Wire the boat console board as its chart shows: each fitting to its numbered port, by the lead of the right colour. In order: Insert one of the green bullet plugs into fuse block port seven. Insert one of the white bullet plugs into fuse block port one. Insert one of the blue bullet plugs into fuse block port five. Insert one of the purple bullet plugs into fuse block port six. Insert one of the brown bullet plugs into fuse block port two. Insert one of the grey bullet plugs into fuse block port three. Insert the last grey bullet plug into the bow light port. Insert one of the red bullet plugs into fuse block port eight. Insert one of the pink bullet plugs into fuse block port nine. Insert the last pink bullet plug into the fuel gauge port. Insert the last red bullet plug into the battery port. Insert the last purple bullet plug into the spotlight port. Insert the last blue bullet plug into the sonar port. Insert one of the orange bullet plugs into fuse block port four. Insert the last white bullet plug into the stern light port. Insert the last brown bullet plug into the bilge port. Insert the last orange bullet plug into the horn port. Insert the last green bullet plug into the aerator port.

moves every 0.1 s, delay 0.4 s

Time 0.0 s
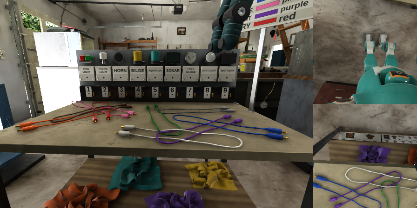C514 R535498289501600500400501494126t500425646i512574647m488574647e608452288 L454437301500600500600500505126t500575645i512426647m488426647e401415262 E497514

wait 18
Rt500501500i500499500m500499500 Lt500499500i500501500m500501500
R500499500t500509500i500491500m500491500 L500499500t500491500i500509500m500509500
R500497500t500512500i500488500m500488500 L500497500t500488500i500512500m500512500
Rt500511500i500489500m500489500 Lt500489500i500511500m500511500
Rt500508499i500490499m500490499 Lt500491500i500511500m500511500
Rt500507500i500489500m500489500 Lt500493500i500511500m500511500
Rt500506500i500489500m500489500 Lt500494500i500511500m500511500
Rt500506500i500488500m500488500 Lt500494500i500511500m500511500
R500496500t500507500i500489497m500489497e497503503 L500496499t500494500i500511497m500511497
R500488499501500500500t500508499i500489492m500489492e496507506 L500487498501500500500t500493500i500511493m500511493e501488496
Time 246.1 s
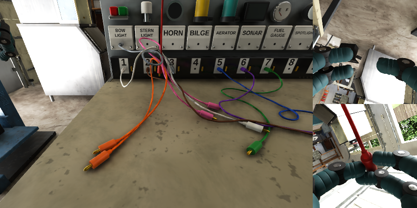C529 R501372338430523568429465439000t500492629i512516631m488496628e585416277 L415520326500574567407524474026t500522629i512479630m488479630e366501236 E500529

hold
hold
hold
hold
hold
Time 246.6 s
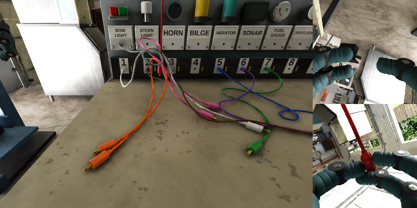C529 R501372338430523568429465439000t500492629i512516631m488496628e585416277 L415520326500574567407524474026t500522629i512479630m488479630e366501236 E500529

hold
hold
hold
hold
hold
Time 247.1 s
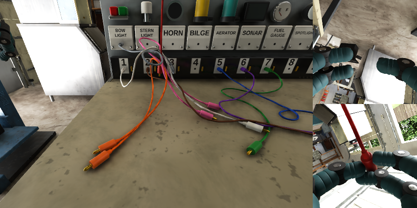C529 R501372338430523568429465439000t500492629i512516631m488496628e585416277 L415520326500574567407524474026t500522629i512479630m488479630e366501236 E500529

hold
hold
hold
hold
hold
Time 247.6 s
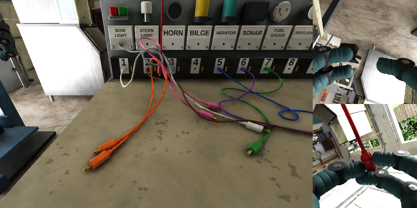C529 R501372338430523568429465439000t500492629i512516631m488496628e585416277 L415520326500574567407524474026t500522629i512479630m488479630e366501236 E500529

hold
hold
hold
hold
hold
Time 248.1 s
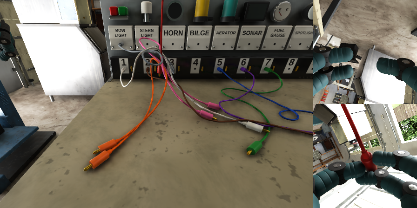C529 R501372338430523568429465439000t500492629i512516631m488496628e585416277 L415520326500574567407524474026t500522629i512479630m488479630e366501236 E500529

hold
hold
R500486500
R500471500e479481493
R498465499e473476489
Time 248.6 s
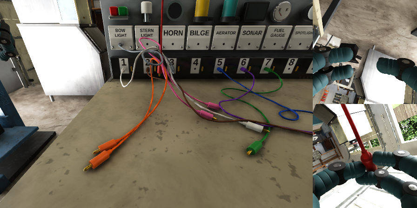C529 R501372338430523568429465439000t500492629i512516631m488496628e585416277 L415520326500574567407524474026t500522629i512479630m488479630e366501236 E500529

R499465499
R500466500
R500468500500500500500
R499481500
R500494500
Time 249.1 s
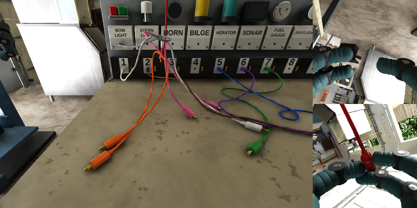C529 R501362338430523568429465439000t500492629i512516631m488496628e578409274 L415519326500574567407524474026t500522629i512479630m488479630e366501236 E500529

R502500502500501500500t500515490m500492494
Rt500511493i500484491m500495496
hold
hold
hold
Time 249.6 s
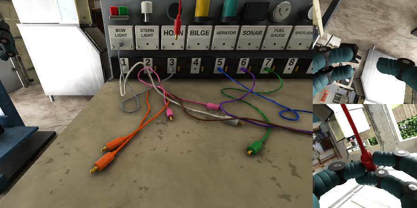C529 R501350337430524567429465438000t500492629i512516631m488496628e564401268 L415519326500574567407524474026t500522629i512479630m488479630e367501236 E500529

hold
hold
hold
hold
hold
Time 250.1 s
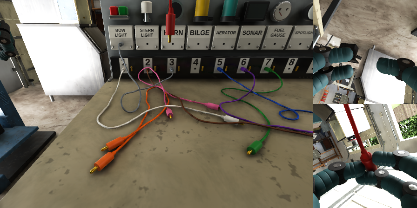C529 R501350338430524568429465439000t500492629i512515631m488496628e563401268 L415519326500574567407524474026t500522629i512479630m488479630e367501236 E500529

hold
hold
hold
hold
hold
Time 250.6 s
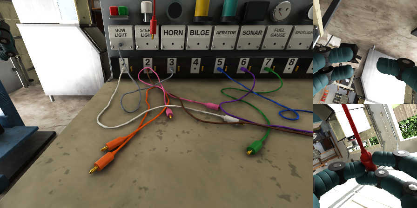C529 R501350338430524568429465439000t500492629i512515631m488496628e563401268 L415519326500574567407524474026t500522629i512479630m488479630e366501236 E500529

hold
hold
hold
hold
hold
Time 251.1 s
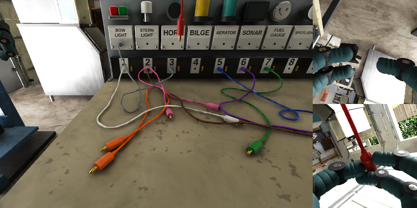C529 R501350338430524568429465439000t500492629i512515631m488496628e563401268 L415519326500574567407524474026t500522629i512479630m488479630e366501236 E500529

hold
hold
hold
hold
hold
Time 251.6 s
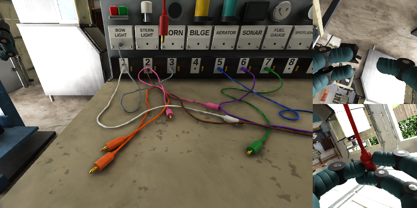C529 R501350338430524568429465439000t500492629i512515631m488496628e563401268 L415519326500574567407524474026t500522629i512479630m488479630e366501236 E500529

hold
hold
hold
hold
hold
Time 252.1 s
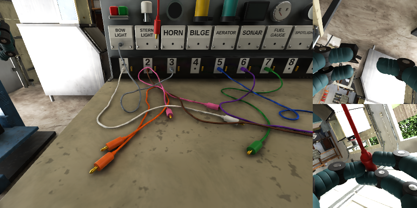C529 R501350338430524568429465439000t500492629i512515631m488496628e563401268 L415519326500574567407524474026t500522629i512479630m488479630e366501236 E500529

hold
hold
hold
hold
hold
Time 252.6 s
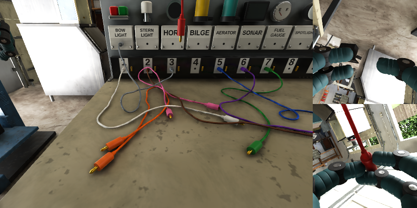C529 R501350338430524568429465439000t500492629i512515631m488496628e563401268 L415519326500574567407524474026t500522629i512479630m488479630e366501236 E500529

hold
hold
hold
hold
hold
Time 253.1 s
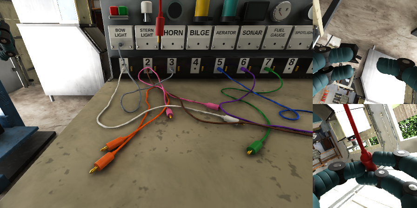C529 R501350338430524568429465439000t500492629i512515631m488496628e563401268 L415519326500574567407524474026t500522629i512479630m488479630e366501236 E500529

hold
hold
hold
hold
hold
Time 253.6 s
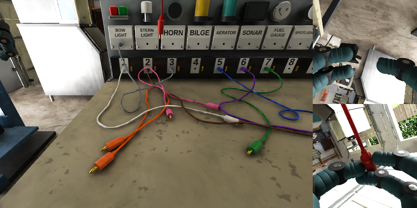C529 R501350338430524568429465439000t500492629i512515631m488496628e563401268 L415519326500574567407524474026t500522629i512479630m488479630e366501236 E500529

hold
hold
hold
hold
hold
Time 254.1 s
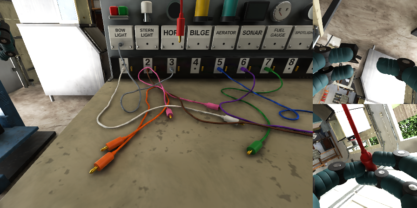C529 R501350338430524568429465439000t500492629i512515631m488496628e563401268 L415519326500574567407524474026t500522629i512479630m488479630e366501236 E500529

hold
hold
hold
hold
hold
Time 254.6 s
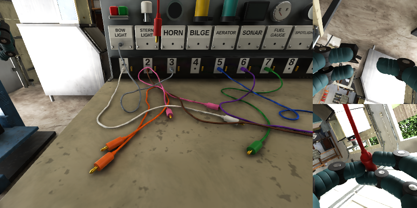C529 R501350338430524568429465439000t500492629i512515631m488496628e563401268 L415519326500574567407524474026t500522629i512479630m488479630e366501236 E500529

hold
hold
B500496500
B500488500
B500479500
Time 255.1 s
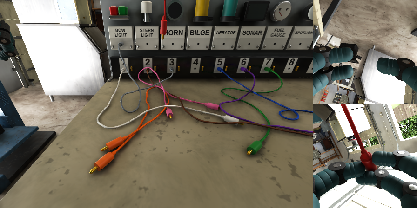C529 R501350338430524568429465439000t500492629i512515631m488496628e563401268 L415519326500574567407524474026t500522629i512479630m488479630e366501236 E500529

B500474500
B500475500
B500479500
B500487500
hold
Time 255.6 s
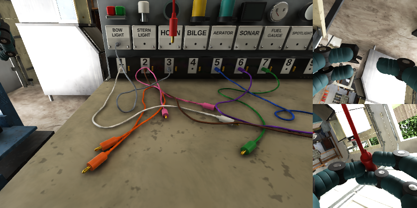C529 R501350338430524568429465439000t500492629i512515631m488496628e564401268 L415520326501574567407524474026t500522629i512479630m488479630e367501236 E500529

hold
hold
hold
hold
hold
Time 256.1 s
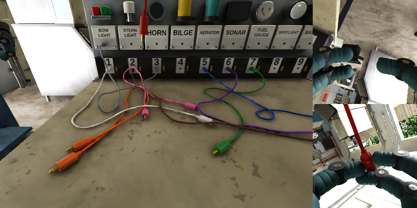C529 R501350338430524568429465439000t500492629i512515631m488496628e563401268 L415519326500574567407524474026t500522629i512479630m488479630e366501236 E500529

hold
hold
hold
hold
hold
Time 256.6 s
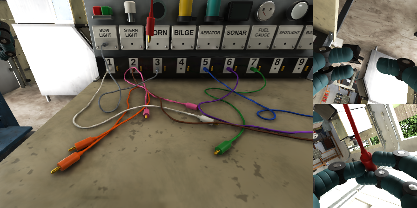C529 R501350338430524568429465439000t500492629i512515631m488496628e563401268 L415519326500574567407524474026t500522629i512479630m488479630e366501236 E500529

hold
hold
hold
hold
hold
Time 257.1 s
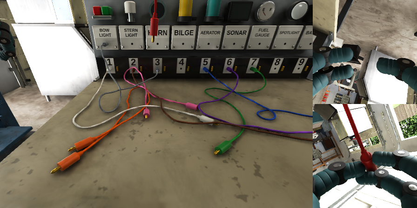C529 R501350338430524568429465439000t500492629i512515631m488496628e563401268 L415519326500574567407524474026t500522629i512479630m488479630e366501236 E500529

hold
hold
hold
hold
hold
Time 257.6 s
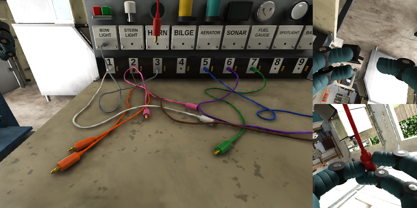C529 R501350338430524568429465439000t500492629i512515631m488496628e563401268 L415519326500574567407524474026t500522629i512479630m488479630e366501236 E500529

hold
hold
hold
hold
hold
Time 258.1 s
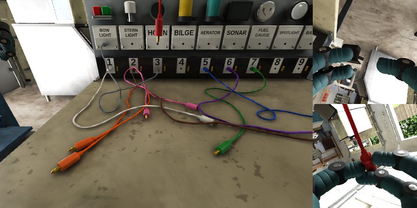C529 R501350338430524568429465439000t500492629i512515631m488496628e563401268 L415519326500574567407524474026t500522629i512479630m488479630e366501236 E500529

hold
R497508492501496502500
R494516483502492505500
R495521480503490506500t500512492
R493522476503488507500t500514490i500482489m500493494
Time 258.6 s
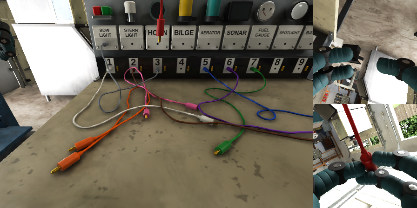C529 R501350338430524568429465439000t500492629i512515631m488496628e563401268 L415519326500574567407524474026t500522629i512479630m488479630e366501236 E500529

R490524474503487507500t500515489i500481489m500492494
R490525474503487507500t500516488i500480488m500491493
R491525474503487507500
R491524474503487507500e523528508
R491525475503487507500e520527507
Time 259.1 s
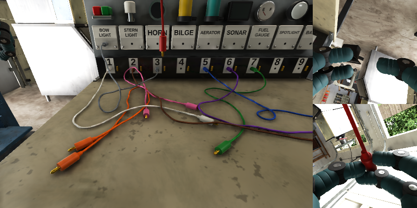C529 R498358329420515558441463429000t500492629i512516631m488496628e579412276 L415519326500574567407524474026t500522629i512479630m488479630e366501236 E500529

R491524475504487507500e516528508
R490525476503487507500e512529509
R490524475503487507500
R490525475503487507500
R490524475504487507500
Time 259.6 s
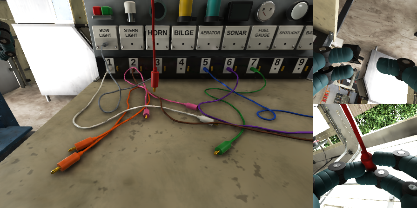C529 R492371314408501539464461415000t500492629i512516631m488496628e593427281 L415519326500574567407524474026t500522629i512479630m488479630e366501236 E500529

R497523483503491504500
R509520496501497500500t500513491i500483490m500494495
R522520505500501495500t500511492i500484491m500495496
R531524510500502492500e524516488
R536529512500503490500t500512492
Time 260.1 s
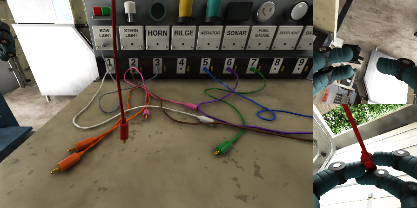C529 R487383302403488519487463408000t500492629i512516631m488496628e598443286 L415520326500574567407524474026t500522629i512479630m488479630e367501236 E500529

R538532513500504489500t500514490i500482489m500493494
R539533513500504489500t500515489i500481489m500492494
R539535512499504489500t500516488i500481488m500491493
R538536510499504489500e526512474
R537536509499505488500
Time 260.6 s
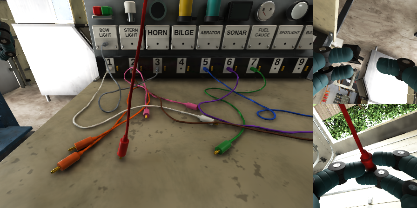C529 R499397302402495516486465407000t500492629i512515631m488496628e608453282 L415519326500574567407524474026t500522629i512479630m488479630e366501236 E500529

R536537509499505487500
R536538508498505487500
R535538507498505488500
R534539506498505488500e517504471
R534539506497504488500e515500471
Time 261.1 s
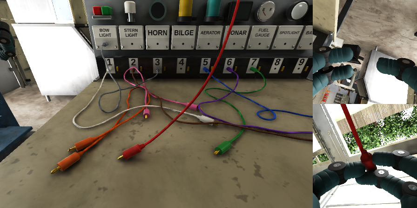C529 R520417308404515525472469409000t500492629i512516631m488496628e622461269 L415519326500574567407524474026t500522629i512479630m488479630e366501236 E500529

R534539506497504487500
R534539506498505487500
R534539506498505488500
R534539507497504488500
R533539508497504488500e505501484
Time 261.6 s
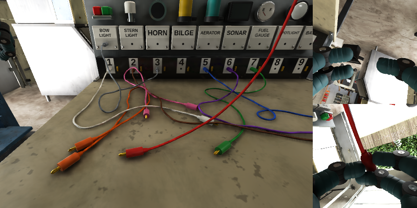C529 R539438312413537532458474413000t500492629i512516631m488496628e632464254 L415519326500574567407524474026t500522629i512479630m488479630e366501236 E500529

R532538510497505488500e504498485
R533538512497507488500t500515489i500481489m500492494
R532536514497509489500
R529534515496512491500t500514490i500482489m500493494
R527531517497515492500t500515489i500481489m500492494
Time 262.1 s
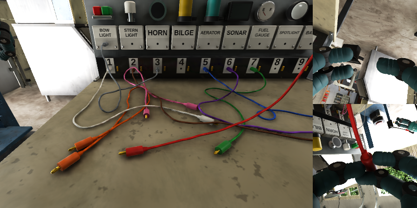C529 R558460316426557536446480418000t500492629i512516631m488496628e637466242 L415519326500574567407524474026t500522629i512479630m488479630e366501236 E500529

R526529517497516493500t500516488i500480488m500491493
R525528519497516494500
R524528520497516494500t500515489i500482489m500492494e499485498
R523527521496516494500t500512492i500484491m500494496e498486503
R523526522496516494500t500514490i500482489m500493494e497496511
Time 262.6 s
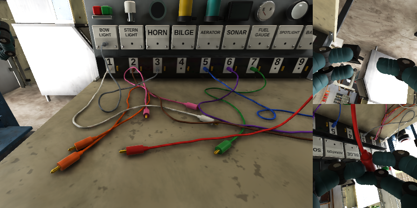C529 R575479324445571544429487431000t500492629i512515631m488496628e638466236 L415519326500574567407524474026t500522629i512479630m488479630e366501236 E500529

R523527522496516494500t500515489i500481489m500492494e497509517
R523527521495516495500t500516488i500481488m500491493
R524528521495516495500
R524527522495516495500
R523527522494516496500
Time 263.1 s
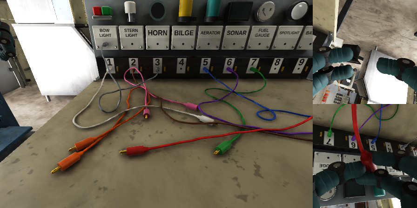C529 R588493334465578552412492453000t500492629i512515631m488496628e637462237 L415519326500574567407524474026t500522629i512479630m488479630e367501236 E500529

R522528522494516496500
R522529523494516496500
R521529524494516497500
R520531525495515497500
R518534527495513498500
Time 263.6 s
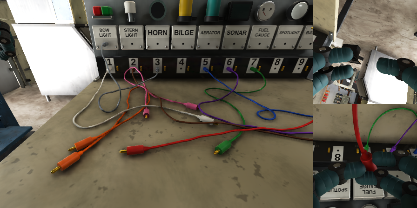C529 R602509347490586550401498485000t500492629i512515631m488496628e634472249 L415519326500574567407524474026t500522629i512479630m488479630e366501236 E500529

R513535528497511498500
R506534527499508499500
R502530527500506499500
R500524527500505500500
R499517525
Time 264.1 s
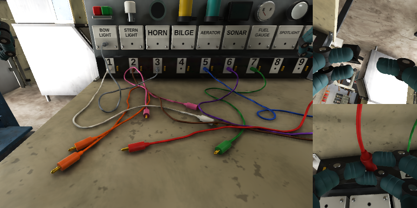C529 R614526360508591541401503513000t500492629i512515631m488496628e625482264 L415519326500574567407524474026t500522629i512479630m488479630e366501236 E500529

R500511522501501499500
R500505516
R500502507
Rt500515489i500482489m500492494
Rt500512492i500484491m500495496
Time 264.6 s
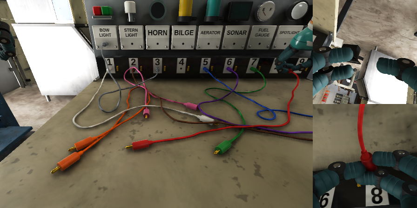C529 R616541374512592538403503523000t500492629i512516631m488496628e611489278 L415519326500574567407524474026t500522629i512479630m488479630e366501236 E500529

Rt500511492
R501500502
R503501505500499500500
R503501506
R501500506
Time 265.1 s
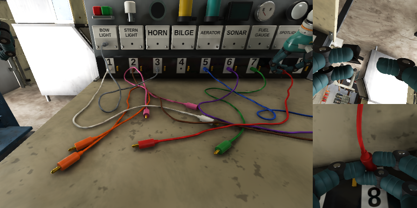C529 R616542379513591539403504524000t500492629i512515631m488496628e607489281 L415519326500574567407524474026t500522629i512479630m488479630e366501236 E500529

R500499507
R500499508
R499499508
R499499506t500512492
Rt500507496i500491496m500497498
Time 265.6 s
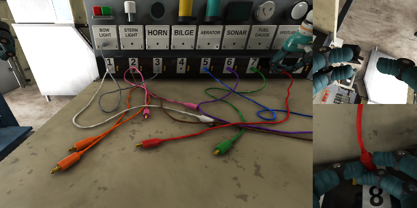C529 R617542381513591539403504523000t500492629i512515631m488496628e604488284 L415519326500574567407524474026t500522629i512479630m488479630e366501236 E500529

R499500501t500500499i500500501m500499500
R500500499t500498500i500502500m500502500
R500501499t500497500i500503500m500503500
R500501497504502502500t500496500i500505500m500504500
R500501496511504503500t500495500i500506500m500511501
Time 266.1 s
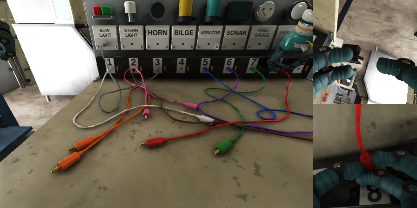C529 R617542384513591539403504523000t500492630i512515631m488496628e600486287 L415519326500574567407524474026t500522629i512479630m488479630e366501236 E500529

R501501495515506504500i500502500m500513501
R500501495516506506500i500498500m500514502
R499501495517506506500i500495499m500513502
R500502494517507505500t500499500i500495499m500510501
R500502494517507505500t500506500i500494499m500497501
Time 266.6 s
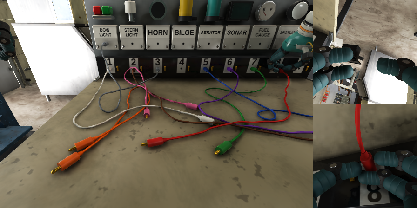C529 R617542383513589543403502525004t500488630i512519631m488499629e606490281 L415519326500574567407524474026t500522629i512479630m488479630e367501236 E500529

R499501495517506505500t500506500i500495500m500496500
R499501497513504504500t500505500i500495500
R499501499507502502500t500504500i500495500m500495500
Ri500495500m500495500
R500500500500500500500t500503500i500495500m500495500
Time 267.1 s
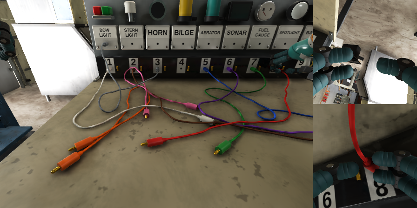C529 R617542380512571569408482535013t500485630i512515631m488516631e619498266 L415519326500574567407524474026t500522629i512479630m488479630e366501236 E500529

R501500501t500501500i500499500m500495500
R501500503t500502497i500497498m500498498
R500499506t500504497i500495497m500497498
R499498509t500503498i500496498m500499499
R498497510
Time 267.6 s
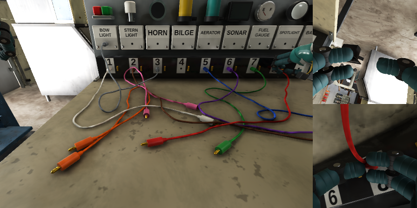C529 R616542380512563577410474536000t500492630i512509631m488508631e621502261 L415519326500574567407524474026t500522629i512479630m488479630e366501236 E500529

R498498511
R498498512
hold
R499498509
hold
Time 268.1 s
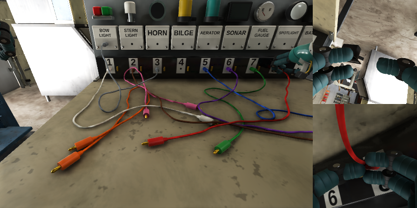C529 R617542381512563576410474536000t500492628i512508630m488505629e619502263 L415519326500574567407524474026t500522629i512479630m488479630e366501236 E500529

hold
R499499504 L510501502500501500500
R500499501500500500500t500500501i500501501m500504501 L522501503500504500500
R500500501t500492502i500508501m500511501 L530501503500509500500
R500499500t500487502i500512501m500515501 L534500502500514501500
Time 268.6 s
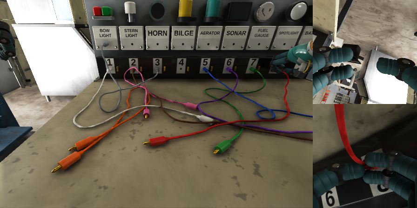C528 R616542382512564576410474536000t500491628i512508629m488505629e619502265 L415519326500574567407524474026t500522629i512479630m488479630e366501236 E500529

R500492495t500487501i500513501m500514501 L534500501500517501500
R499483487t500493501i500511501 L531500502500519500500
R494479476499500501500t500497499i500504500m500503500 L530500502500519500500
R488477467498499501500 L529500501500519500500
R481479461497497501500i500499500e522479474 L529500502500519500500
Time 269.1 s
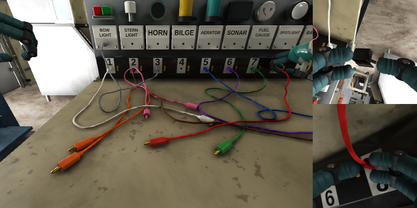C529 R616542381512564576410474536015t500483630i512515630m488515630e619501263 L429519327510574566403523489026t500522629i512479630m488479630e369502242 E500529

R476483457496496501500 L529500502500519500500
R473486455496496501500 L529500502501519501500
R471488455496496501500 L530500502501519501500e511505517
R470488455495495501500 L530500502500519500500
R471488456495495501500 L529500502500519500500
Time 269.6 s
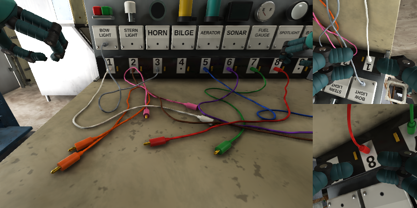C529 R610531365510566575410474534026t500478629i512521631m488521631e629495253 L445520328532574559405523523026t500522629i512479630m488479630e372503249 E500529

R472487456495496501500 L529499503501519500500
R472489457495496501500 L530500503501519500500
R476491463496497501500 L530500502501519500500
R481493472498498501500 L530500502500518500500
R490496484 L530500503500518500500
